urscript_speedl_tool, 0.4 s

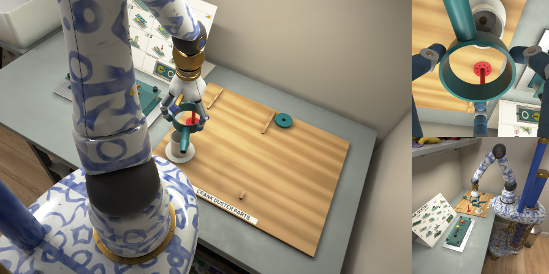R -6 643 568, 0 100 0, -67 0 74, 82, tips 0 -52 146, 40 23 146, -43 25 146. Base. Camera 785, 6 79 61, 100 -7 0

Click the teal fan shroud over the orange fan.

speedl(in_tool([0.020, 0.225, -0.018, 0.01, 0.00, -1.25]), a=5)
rq_move(134)
set_thumb([0.000, 0.000, 0.000])
set_index([0.000, 0.000, 0.000])
set_middle([0.000, 0.000, 0.000])
set_base([0.000, 0.000, 0.000])
